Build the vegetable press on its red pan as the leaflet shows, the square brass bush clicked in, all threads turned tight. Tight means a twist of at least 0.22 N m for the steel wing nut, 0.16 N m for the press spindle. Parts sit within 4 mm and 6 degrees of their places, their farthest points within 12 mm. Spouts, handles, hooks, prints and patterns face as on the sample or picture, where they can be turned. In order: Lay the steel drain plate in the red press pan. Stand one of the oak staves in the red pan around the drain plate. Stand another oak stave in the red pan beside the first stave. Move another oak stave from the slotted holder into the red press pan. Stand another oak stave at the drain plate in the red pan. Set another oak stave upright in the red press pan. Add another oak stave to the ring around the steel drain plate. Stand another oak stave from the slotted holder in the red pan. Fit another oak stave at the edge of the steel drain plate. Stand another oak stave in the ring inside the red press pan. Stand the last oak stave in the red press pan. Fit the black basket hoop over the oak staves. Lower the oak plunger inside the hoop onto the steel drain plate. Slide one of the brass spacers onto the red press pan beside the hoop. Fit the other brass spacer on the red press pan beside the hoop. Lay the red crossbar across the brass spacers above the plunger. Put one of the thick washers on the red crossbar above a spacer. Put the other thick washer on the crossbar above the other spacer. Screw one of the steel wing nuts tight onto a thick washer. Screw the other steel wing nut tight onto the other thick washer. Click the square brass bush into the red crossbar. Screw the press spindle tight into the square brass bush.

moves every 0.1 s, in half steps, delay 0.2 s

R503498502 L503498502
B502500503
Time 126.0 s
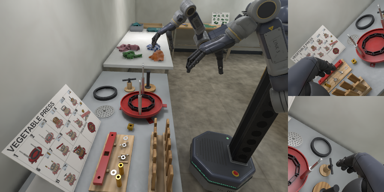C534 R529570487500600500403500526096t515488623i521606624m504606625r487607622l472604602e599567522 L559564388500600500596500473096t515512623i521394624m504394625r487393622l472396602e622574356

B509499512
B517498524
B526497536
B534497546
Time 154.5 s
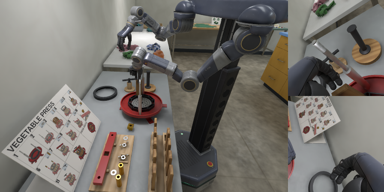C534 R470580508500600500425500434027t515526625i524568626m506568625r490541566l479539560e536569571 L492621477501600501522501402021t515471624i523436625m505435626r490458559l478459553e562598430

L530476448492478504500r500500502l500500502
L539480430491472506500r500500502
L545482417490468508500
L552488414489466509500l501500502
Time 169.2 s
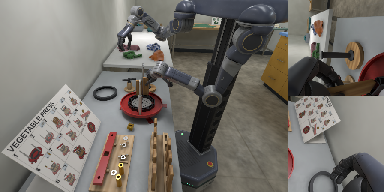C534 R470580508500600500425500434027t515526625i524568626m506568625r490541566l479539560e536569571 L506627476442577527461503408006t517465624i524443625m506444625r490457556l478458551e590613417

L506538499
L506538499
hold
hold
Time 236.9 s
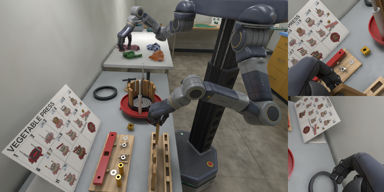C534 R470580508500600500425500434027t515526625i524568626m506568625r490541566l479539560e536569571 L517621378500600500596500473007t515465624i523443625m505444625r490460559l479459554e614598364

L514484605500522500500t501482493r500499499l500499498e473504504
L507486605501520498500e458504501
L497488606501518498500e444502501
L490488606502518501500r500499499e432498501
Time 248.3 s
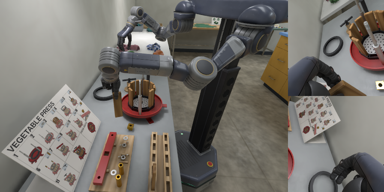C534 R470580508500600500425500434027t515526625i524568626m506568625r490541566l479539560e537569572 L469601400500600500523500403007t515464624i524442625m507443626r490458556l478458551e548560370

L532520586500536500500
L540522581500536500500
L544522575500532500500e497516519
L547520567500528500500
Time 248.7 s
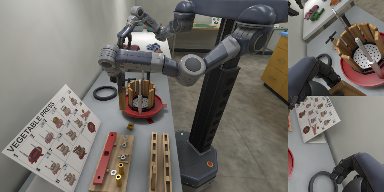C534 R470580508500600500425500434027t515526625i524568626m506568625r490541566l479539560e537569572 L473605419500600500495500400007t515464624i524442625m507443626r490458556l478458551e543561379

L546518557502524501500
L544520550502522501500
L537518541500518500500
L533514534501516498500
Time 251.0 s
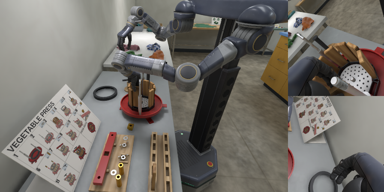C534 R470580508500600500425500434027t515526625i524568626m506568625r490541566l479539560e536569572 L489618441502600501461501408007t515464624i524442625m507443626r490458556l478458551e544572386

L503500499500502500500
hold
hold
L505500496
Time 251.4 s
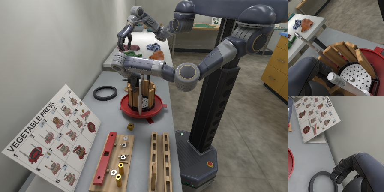C534 R470580508500600500425500434027t515526625i524568626m506568625r490541566l479539560e536569572 L489619441502600502459502409007t515465624i523443625m506443625r490457556l478458550e543572387

L508502496
L507504497
L506504499
L504504501
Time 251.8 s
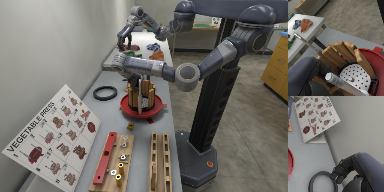C534 R470580508500600500425500434027t515526625i524568626m506568625r490541566l479539560e536569572 L489619440502600502459502409007t515465624i523443625m506443625r490457556l478458550e544572387

L503506499
L503508499
L503510499
L502514501
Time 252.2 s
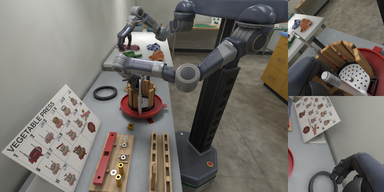C534 R470580508500600500425500434027t515526625i524568626m506568625r490541566l479539560e536569572 L489621440502600502459502409007t515465624i523443625m506443625r490457556l478458550e544573387

L500516500498500499500
L500518500497502498500e491492513
L499516502e490490512
L502510501
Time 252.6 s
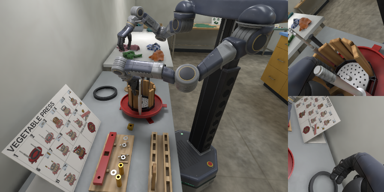C534 R470580508500600500425500434027t515526625i524568626m506568625r490541566l479539560e536569572 L489624441503600501459502409007t515465624i523443625m506443625r490457556l478458550e544574388

L503502499500500500500
hold
hold
Lt500486496i499506498m499508497
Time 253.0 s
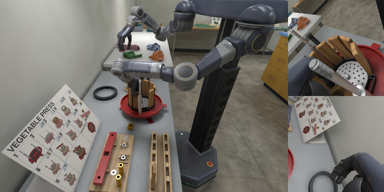C534 R470580508500600500425500434027t515526625i524568626m506568625r490541566l479539560e536569572 L489626441503600500458502409007t515465624i523443625m506443625r490457556l478458550e543573390

L503496499t500495499i500502499m500503499
Lt500501500i500499500m500499500
L503496499t500502500i500498500m500498500
L504496498t500503499i500497500m500497499
L503492499t500504500i500496500m500496500
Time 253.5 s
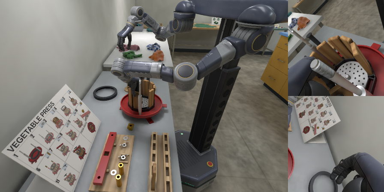C534 R470580508500600500425500434027t515526625i524568626m506568625r490541566l479539560e536569572 L489626441503600500458502409009t515466625i524442625m506443626r490457556l478458550e543573390

L503478499t500506500i500494500m500493500r500502504l500502504
L504466501t500504500r500501504l500501503
L504466498500498500500r500502507l501502506
L499472497500496500500r500500504l501501503
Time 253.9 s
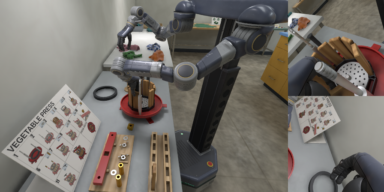C534 R470580508500600500425500434027t515526625i524568626m506568625r490541566l479539560e536569572 L489624441503600500458502409018t514470624i524437625m506438626r490457556l478459551e543572389

L494472491499490502500r500500504l500500502
L488468485497484505500r500500502l500500502
L484460473496476507500r500500502
L485456464494470508500r500500502
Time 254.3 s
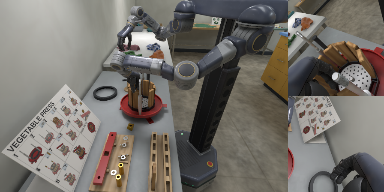C534 R470580508500600500425500434027t515526625i524568626m506568625r490541566l479539560e536569572 L487616440502600500463500407023t514472624i524435625m506434626r490459563l478460556e543570386

L488456456493466510500l501500502
L493460450493464510500r500501501e527494448
L500466445495464511500r500501501e532496444
L506472440495464511500
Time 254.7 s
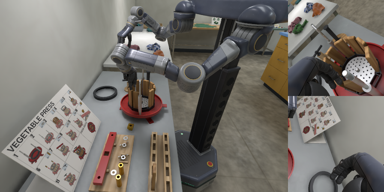C534 R470580508500600500425500434027t515526625i524568626m506568625r490541566l479539560e536569572 L484607431496600495486495401023t514472624i524435625m506434626r490459565l479461559e547569376

L511478436494464508500
L515484431494464508500
L520488427493466510500
L523492424493466510500
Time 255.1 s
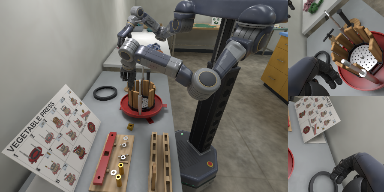C534 R470580508500600500425500434027t515526625i524568626m506568625r490541566l479539560e537569571 L484602420492599490510491401023t514472624i524435625m506434626r490460566l479461559e554570367

L526496421493464510500e561514459
L528500421493464510500e563514463
L530502419493464510500e563516470
L531506417494464508500e564520475
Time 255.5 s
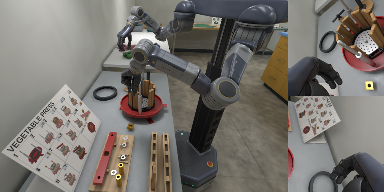C534 R470580508500600500425500434027t515526625i524568626m506568625r490541566l479539560e537569571 L488601403488598482537488408023t514472624i524435625m506434626r490460566l479461559e567573358

L531510417493466510500
L531514417492466509500
L532516416492464509500
L532520416493464510500
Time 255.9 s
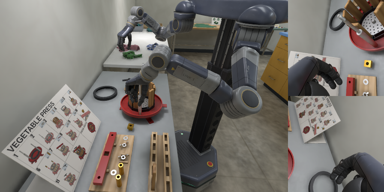C534 R470580508500600500425500434027t515526625i524568626m506568625r490541566l479539560e536570572 L494602385487596475561488422023t514472624i524435625m506434626r490460566l479461559e582578352

L532526416493464510500e563526506
L529530416493464510500
L528532418493466510500
L527536419494466508500
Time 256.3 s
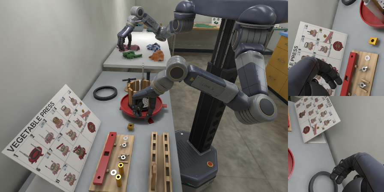C534 R470580508500600500425500434027t515526625i524568626m506568625r490541566l479539560e536569571 L501607366488593466581490442023t514472624i524435625m506434626r490460566l479461559e596584352

L525538426494468508500
L522536431493470507500
L519534438493474507500e526520519
L518532447496476507500
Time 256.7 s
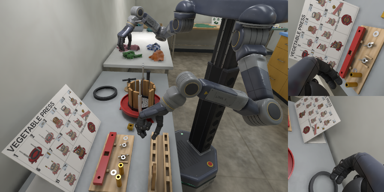C534 R470580508500600500425500434027t515526625i524568626m506568625r490541566l479539560e537569571 L506614348491591460594494465023t514472624i524435625m506434626r490460566l479461559e607591357

L515530455497480505500
L513526463497484505500
L511522469497486505500
L508518477498488503500
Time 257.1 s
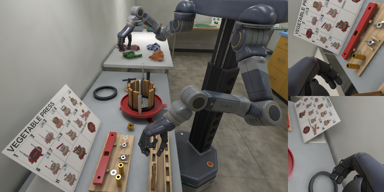C534 R470580508500600500425500434027t515526625i524568626m506568625r490541566l479539560e536569571 L510622335495589455599498484023t514472624i524435625m506434626r490460566l479461559e612597362

L505512484499492502500
L504508491499496502500
L503504495
hold
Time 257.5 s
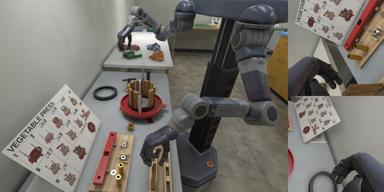C534 R470580508500600500425500434027t515526625i524568626m506568625r490541566l479539560e536569571 L511626330496589454600500492023t514472624i524435625m506434626r490460566l479461559e612598364

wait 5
L502498501
hold
hold
L500518500
L500534500
L502540501
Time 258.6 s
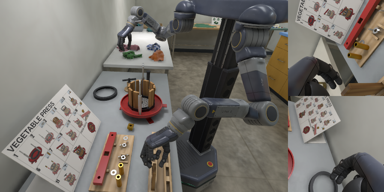C534 R470580508500600500425500434027t515526625i524568626m506568625r490541566l479539560e536569571 L511627330496588453600500492023t514472624i524435625m506434626r490460566l479461559e612599365

L502536501t501497501i500504500m500505500
L502524501t501496501i500505500m500506500
Lt500495500i500505500
L503502499t500494500i500506500m500506500
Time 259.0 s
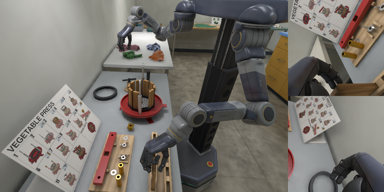C534 R470580508500600500425500434027t515526625i524568626m506568625r490541566l479539560e536569571 L511635330496588453600500492020t515471624i524436626m506436626r490460566l479461559e613601368

Lt500494500i500506500m500506500
L502502501t500495500i500506500m500506500
Lt500496499i500502499m500502499
Lt501488496i499505498m500505497r500500498l500500499
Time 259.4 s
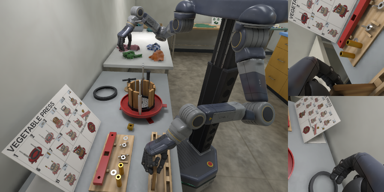C534 R470580508500600500425500434027t515526625i524568626m506568625r490541566l479539560e536569571 L511636330496588453600500492010t515467625i524442626m506442626r490460566l479461559e613601368

L501496498t502480492i498507496m500508495r500500497l500500497
L503480499t503478492i498509496m500509495
L503464499i498511496m499511495r500500497e499488483
L502462501r500500497l501499498e499486480
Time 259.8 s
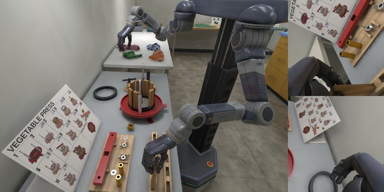C534 R470580508500600500425500434027t515526625i524568626m506568625r490541566l479539560e536569571 L511636330496588453600500492007t515465625i524443626m506443626r490460565l479461558e613601368

L501466506l501499498
L501474517500504500500r500500497l501499498
L501482532500510500500l500500498
L502484552500516500500r500499497l500500498
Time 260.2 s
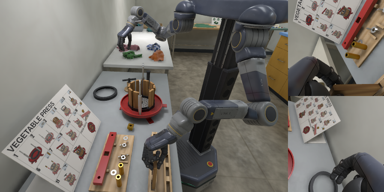C534 R470580508500600500425500434027t515526625i524568626m506568625r490541566l479539560e536569571 L511628330496588453600500492007t515465624i524443626m506443626r490460561l479460555e612599365

L503482572500522500500
L505478587500528500500r500499498l500499498
L507476598500532500500e513502506
L512474601500532500500e512500503
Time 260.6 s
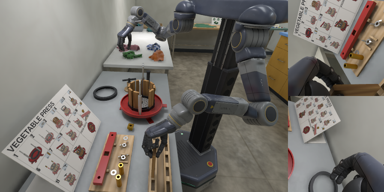C534 R470580508500600500425500434027t515526625i524568626m506568625r490541566l479539560e536569571 L511625341491588454598500481007t515465624i524443626m506444626r490459558l479460553e614600366

L517474602500534500500r500499499l500499499
L523474599500534500500
L532474597501534498500
L538472595501534498500m500510495r499499499
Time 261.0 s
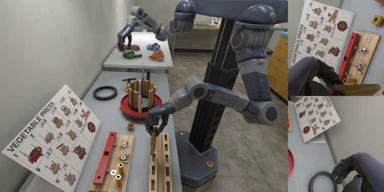C534 R470580508500600500425500434027t515526625i524568626m506568625r490541566l479539560e536569571 L512619363480588457590500457007t515465624i524443626m506444626r490459557l478458552e617601368

L542472592502536501500
L539476593502536501500
L533480596501536498500
L515486601501536498500
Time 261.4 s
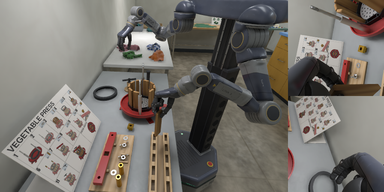C534 R470580508500600500425500434027t515526625i524568626m506568625r490541566l479539560e536569571 L519613384469588464576500435007t515465624i524443625m506443626r490458556l478458551e621601370

L496492600501534498500
L478498598500532500500
L466502592500530500500
L461504585502526501500
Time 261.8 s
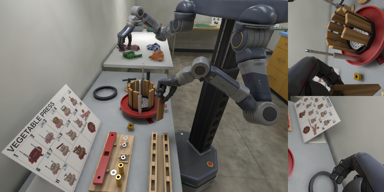C534 R470580508500600500425500434027t515526625i524568626m506568625r490541566l479539560e536569571 L521610409461588474554500416007t515465624i524443625m507443626r490457556l478458551e610601367

L459506576502524501500
L460506567502520501500
L463506560502518501500e431482500
L467506550502516501500
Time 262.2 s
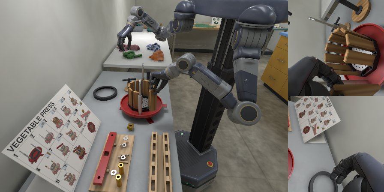C534 R470580508500600500425500434027t515526625i524568626m506568625r490541566l479539560e536569571 L512612427457588483537499407007t515465624i524443625m507443626r490457556l478458551e592599367

L472506542502512501500
L479508532501508503500
L487510520499506502500
L494512508
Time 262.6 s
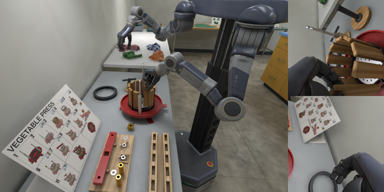C534 R470580508500600500425500434027t515526625i524568626m506568625r490541566l479539560e536569571 L505613437456589487527500404007t515465624i524443625m507443626r490457556l478458551e583596368

L502512501
L503510499502500501500
hold
hold
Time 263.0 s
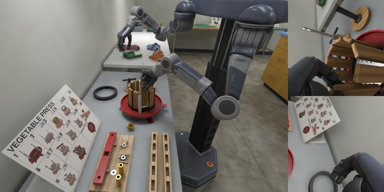C534 R470580508500600500425500434027t515526625i524568626m506568625r490541566l479539560e536569571 L503616440455588488525499403007t515465624i524443625m507443626r490457556l478458551e581596369

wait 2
L504498498
hold
L504498498
hold
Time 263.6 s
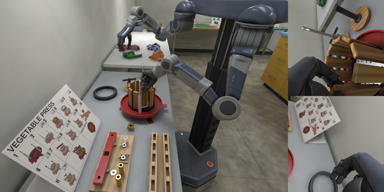C534 R470580508500600500425500434027t515526625i524568626m506568625r490541566l479539560e536569571 L503616440454588488525500403007t515465624i524443625m507443626r490457556l478458551e581597369

hold
L502500501
L501504503
L502512501
L503518499
L503522499
